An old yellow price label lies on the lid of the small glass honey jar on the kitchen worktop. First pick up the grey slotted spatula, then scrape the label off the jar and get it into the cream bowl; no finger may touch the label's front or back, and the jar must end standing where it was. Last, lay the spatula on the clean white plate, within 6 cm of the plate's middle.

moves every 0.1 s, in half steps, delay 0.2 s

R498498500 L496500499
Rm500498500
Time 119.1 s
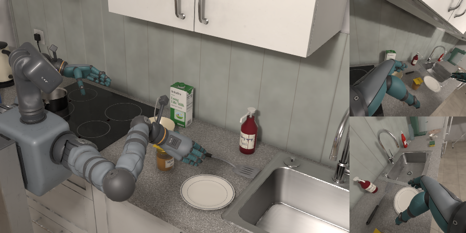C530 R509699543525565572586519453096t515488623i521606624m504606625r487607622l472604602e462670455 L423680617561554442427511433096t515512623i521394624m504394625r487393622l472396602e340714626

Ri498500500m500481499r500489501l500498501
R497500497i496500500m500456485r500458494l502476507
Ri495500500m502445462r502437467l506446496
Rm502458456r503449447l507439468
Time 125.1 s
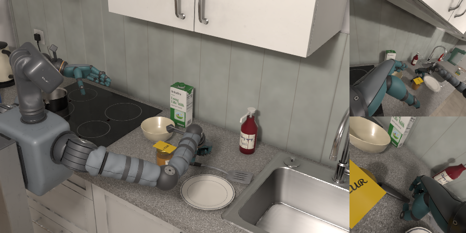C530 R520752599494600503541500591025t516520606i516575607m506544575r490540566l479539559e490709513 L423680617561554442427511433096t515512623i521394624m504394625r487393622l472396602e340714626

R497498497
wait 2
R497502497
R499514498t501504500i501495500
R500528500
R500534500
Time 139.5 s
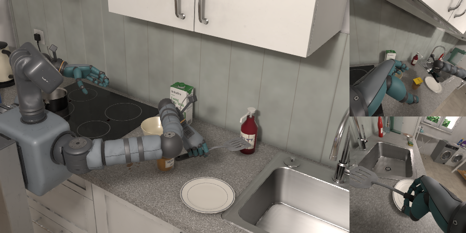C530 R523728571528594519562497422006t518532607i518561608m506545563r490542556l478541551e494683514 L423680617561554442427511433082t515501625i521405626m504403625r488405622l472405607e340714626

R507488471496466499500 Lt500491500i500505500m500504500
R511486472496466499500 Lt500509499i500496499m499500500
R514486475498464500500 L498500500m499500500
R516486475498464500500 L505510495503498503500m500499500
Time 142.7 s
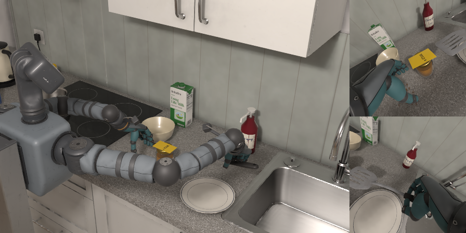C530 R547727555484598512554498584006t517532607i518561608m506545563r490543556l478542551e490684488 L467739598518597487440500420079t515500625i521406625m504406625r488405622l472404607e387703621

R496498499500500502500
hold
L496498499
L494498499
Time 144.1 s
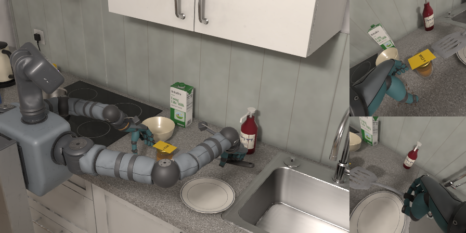C530 R542727559485598513557498582006t517532607i518561608m506545563r490543556l478542551e489684485 L469739598518598487441500419079t515500625i521406625m504406625r488405622l472404607e388703620

R489490503 L501498496
R494484501
R491484504
R484488508
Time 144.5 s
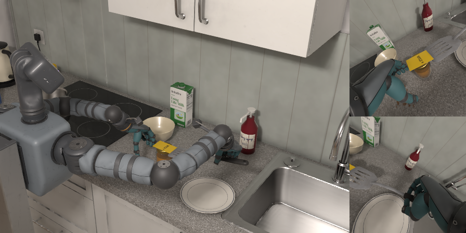C530 R539726561485598513557498582006t517532607i518561608m506545563r490543556l478542551e489684485 L470739597518598487441500419079t515500625i521406625m504406625r488405622l472404607e390703619

R478496513
R476502515
R471504518
R471502518
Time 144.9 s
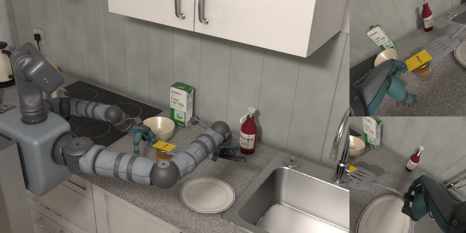C530 R537724562485598513557498582006t517532607i518561608m506545563r490543556l478542551e489684485 L470739597518597487441500419079t515500625i521406625m504406625r488405622l472404607e390703619

R469500519
R470498520
R473498518
R476498515
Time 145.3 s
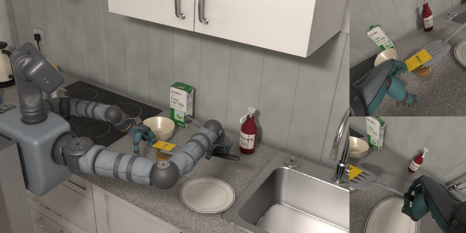C530 R531725567485598513557498582006t517532607i518561608m506545563r490543556l478542551e489684484 L470739597518597487441500419079t515500625i521406625m504406625r488405622l472404607e390703619

R479498511
hold
hold
hold
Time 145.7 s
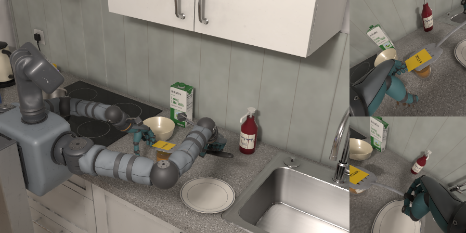C530 R527725570485598513557498582006t517532606i518561608m506545563r490543556l478542551e489684485 L470739597518597487441500419079t515500625i521406625m504406625r488405622l472404607e390703619

hold
hold
R496498501
hold
R496498501
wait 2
R499502498501500502500 L486496507
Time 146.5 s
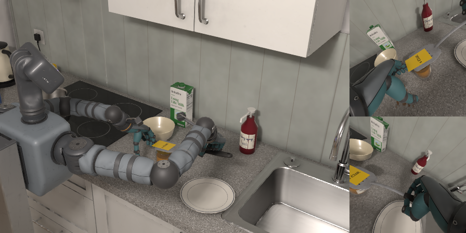C530 R527725570485598513557498582006t517532607i518561608m506545563r490543556l478542551e489684485 L470739597518597487441500419079t515500625i521406625m504406625r488405622l472404607e390703619

R501506494504500507500 L473492516
R501510494508500510500 L455486530
R500510498509500513500 L443484539
R496498516510502511500 L430484549
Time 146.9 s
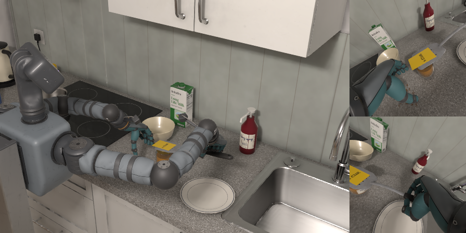C530 R527727570481597516557498582006t517532607i518561608m506545563r490543556l478542551e489685485 L465737600518597487441500419079t515500625i521406625m504406625r488405622l472404607e385702622

R493486535506504508500 L423482555
R489488553503506505500 L417482560e408500529
R486494565502508500500 L415482561e404498522
R485498568500510498500 L415484561
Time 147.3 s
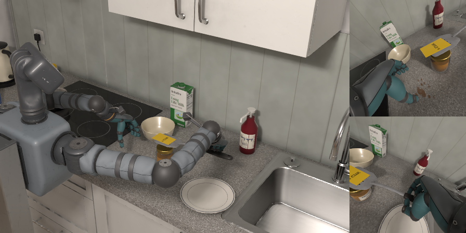C530 R526726577475594521559498581006t517532607i518561608m506545563r490543556l478542551e491684489 L449733612519597487441501419079t515500625i521406625m504406625r488405622l472404607e366701630

R485498568500510500500e512486559 L417482562
R485498568500510500500 L415482561
R487498569500508498500 L415482561
R485498568500508498500 L415482561
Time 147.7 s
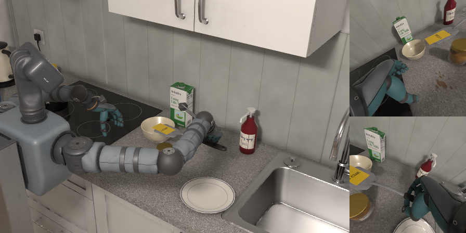C530 R524726591476594522564498577006t517532607i518561608m506545563r490543556l478542551e493683498 L433730624518597487441500419079t515500625i521406625m504406625r488405622l472404607e349699632

R486502567499508498500 L417482560
R485508560497508497500 L433484547
R488516549497508495500 L453488534
R491522527495504495500 L475494517
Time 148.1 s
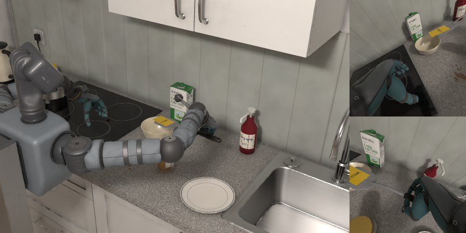C530 R521727607479595522569498573006t517532607i518561608m506545563r490543556l478542551e494681514 L414726638518597487441500419079t515500625i521406625m504406625r488405622l472404607e324694626

R496522507495500495500 L491498504
R499512498t499505498i501493496 L499500498500500500500
R499502498500500498500
R497498497
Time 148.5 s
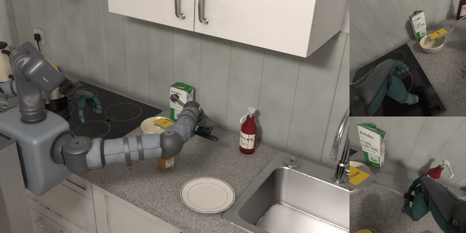C530 R521731611482597519570498572006t517532607i518561608m506545563r490543556l478542551e493681519 L411725641518597487441500419079t515500625i521406625m504406625r488405622l472404607e321693625

hold
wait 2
L500500498
R501498496 L501500496
hold
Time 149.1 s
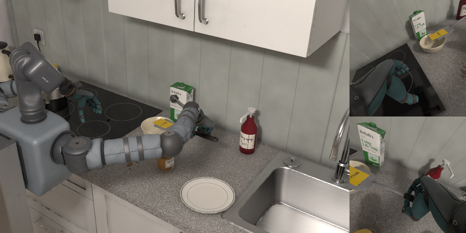C530 R521731611483597520570498572006t517532607i518560608m506545563r490543556l478542551e493681519 L411725641518597487441500419079t515500625i521406625m504406625r488405622l472404607e321693625

hold
hold
R493486502493500494500
R488472505485502486500
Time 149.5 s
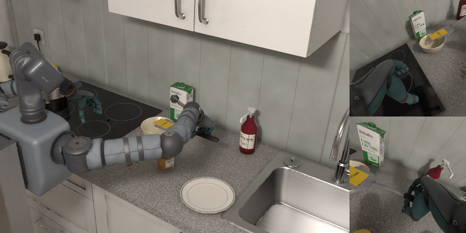C530 R521731611483597520570498572006t517532607i518560608m506545563r490543556l478542551e493681518 L411726641518597487441500419079t515500625i521406625m504406625r488405622l472404607e321693625

R483462510480502481500
R483458512477500478500
R482458516477500478500
R482460516477500478500e477464558
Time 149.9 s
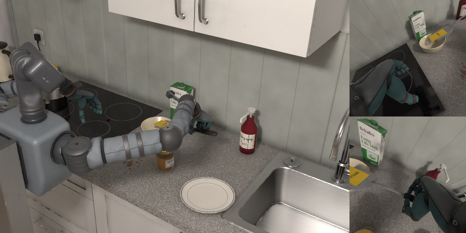C530 R520726612492599511570498571006t517532607i518560608m506545563r490543556l478542551e492677523 L411726641518597487441500419079t515500625i521406625m504406625r488405622l472404607e321693625

R477462519475500477500e471464561
R476462521477500478500e466466562
R476468521479500478500e465476557
R479474518482500481500
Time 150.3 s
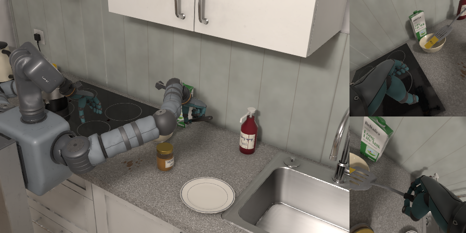C530 R516717616511599490570500571006t517532607i518560608m506545563r490543556l478542551e486667537 L411725641518597487441500419079t515500625i521406625m504406625r488405622l472404607e321693625

R491482504488500491500
R505484489497500497500
R518480476
R524474471 L501498496
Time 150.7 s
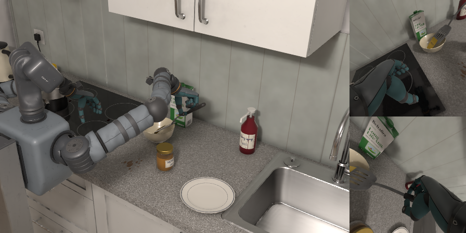C530 R513712619521595478570500571006t517532607i518560608m506545563r490543556l478542551e482665542 L411726641518597487441500419079t515500625i521406625m504406625r488405622l472404607e321693625

R515482479t501506497i501494497
hold
hold
hold
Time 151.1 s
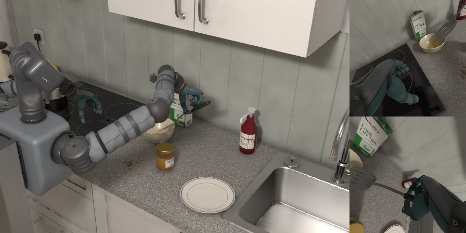C530 R517708614521595479570500571006t517532607i518560608m506545563r490543556l478542551e483664539 L411725641518597487441500419079t515500625i521406625m504406625r488405622l472404607e321693625

R504490491507500506500
R513480481514500512500
R521474466520498519500
R527478451523496524500
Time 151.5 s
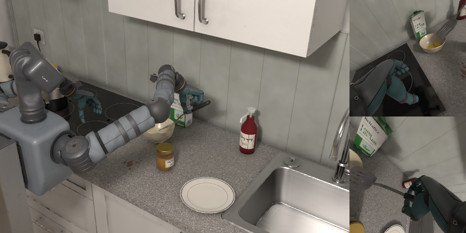C530 R518707614519597482570500571006t517532607i518560608m506545563r490543556l478542551e485664536 L411726641518597487441500419079t515500625i521406625m504406625r488405622l472404607e321693625

R531496425521496522500
R530518404518494519500
R525532397515492516500e518534393
R521534396513492515500
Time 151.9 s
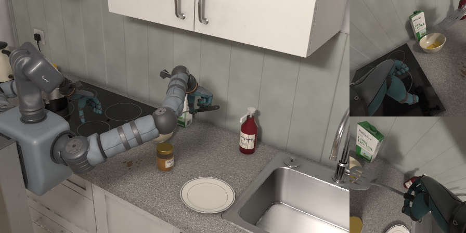C530 R523705602504600497568499573006t517532607i518560608m506545563r490543556l478542551e491669516 L411725641518597487441500419079t515500625i521406625m504406625r488405622l472404607e321693625

R521532396511492515500
R521532396511492513500
R521530398511492513500
R521530398511492513500
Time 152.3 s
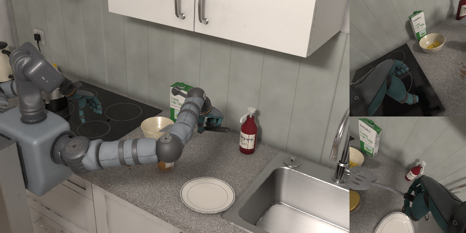C530 R528711582493600506564500577006t517532607i518560608m506545563r490543556l478542551e492675499 L411725641518597487441500419079t515500625i521406625m504406625r488405622l472404607e321693625

R521528396511492513500
R519530400511492515500
R514548417511494515500
R511568439511496513500
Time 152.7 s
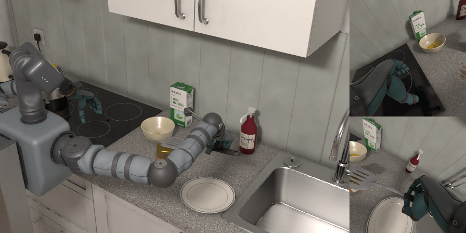C530 R533719557482597515559498581006t517532607i518560608m506545563r490543556l478542551e486684478 L412725641518597487441500419079t515500625i521406625m504406625r488405622l472404607e321693625

R507582465508498510500
R502588484506498510500
R497588495506498508500
R496586499506500508500
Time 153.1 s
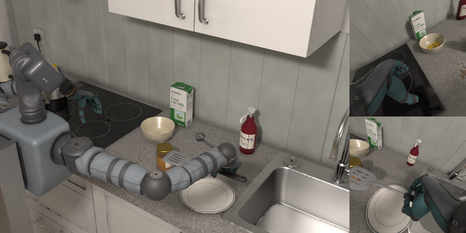C530 R536735546472594521557498582006t517532607i518560608m506545563r490543556l478542551e485687476 L412725640518597487441500419079t515500625i521406625m504406625r488405622l472404607e321693625

R496576499505500505500
R496564499505500505500
R496542499
R498520501
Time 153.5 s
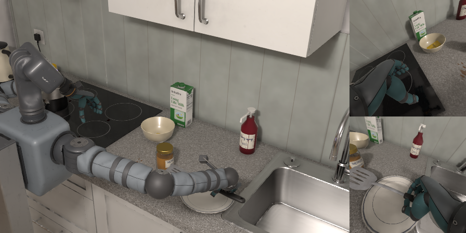C530 R536751546467591525557498582006t517532607i518560608m506545563r490543556l478542551e486688479 L412725641518597487441500419079t515500625i521406625m504406625r488405622l472404607e321693625

R498504501
hold
hold
hold
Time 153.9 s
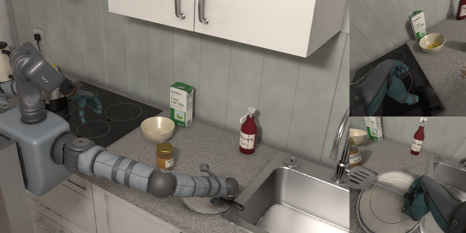C530 R536757546466591526557498582006t517532607i518560608m506545563r490543556l478542551e488690482 L411725641518597487441500419079t515500625i521406625m504406625r488405622l472404607e321693625

Rt500503499i500497499
Rt499500500i500499500
Rt500499500i500501500
Rt500498500i500501500
Rt500497500i500502499
Rt500497501i500503500
Rt499492500i499509500m500499504r500498503l501498502
Rt499494500m500498507r500497504l500498503
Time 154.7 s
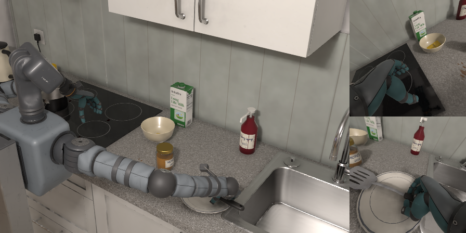C530 R536757546466591526557498582011t517528607i518563608m506545563r490543556l478542551e488690482 L412725641518597487441500419079t515500625i521406625m504406625r488405622l472404607e321693625

Rm500498507r500498509l501498507
Rm500500506r500499508l500500504
R496496499m500501504r500500508l500500502
R494486499m500501503r500500507l500500502
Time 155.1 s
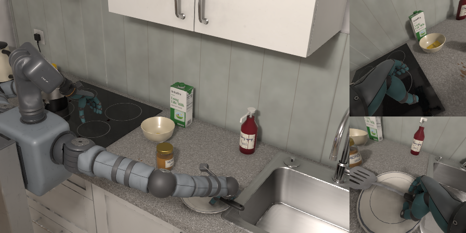C530 R536757546467591526557497582019t517522607i517571608m506543571r490540563l479540557e488690482 L411725641518597487441500419079t515500625i521406625m504406625r488405622l472404607e321693625

R496468499r500501506
R496450499m500500501r500500501l501499502
R490436498m500500501r500500498
R481424495r500500498
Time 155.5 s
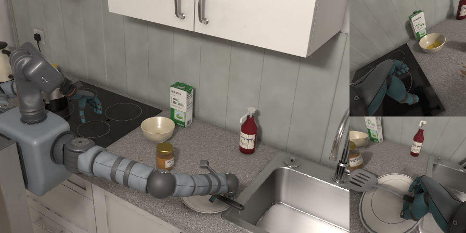C530 R536751546466591526557498582020t516522607i517571608m506544574r490540570l478539559e486688480 L412726641518597487441500419079t515500625i521406625m504406625r488405622l472404607e321693625

R475418492r500500498
R471414491r500500498
R473422493500500500500
R479440495
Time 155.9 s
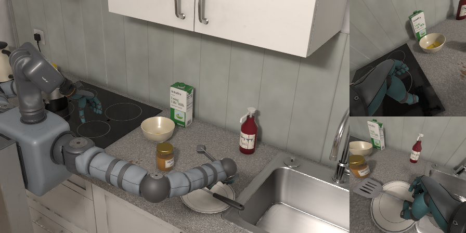C530 R531734545466591526557498582020t516522607i517571608m506544574r490540567l479539559e482687472 L411725641518597487441500419079t515500625i521406625m504406625r488405622l472404607e321693625

R486462497
hold
R496496499
hold
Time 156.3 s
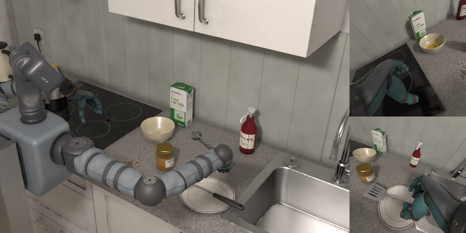C530 R529725544467591526557497582020t516522607i517571608m506544574r490540566l479539559e480686470 L412725641518597487441500419079t515500625i521406625m504406625r488405622l472404607e321693625

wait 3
R496500501
hold
R496498501
hold
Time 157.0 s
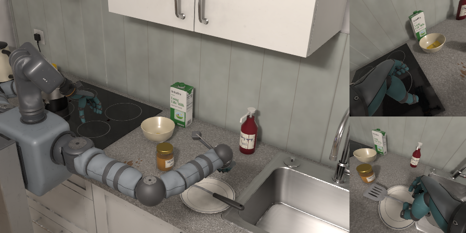C530 R528725544466590526557498582020t516522607i517571608m506544574r490540566l479539559e480686470 L412725641518597487441500419079t515500625i521406625m504406625r488405622l472404607e321693625

hold
hold
hold
hold
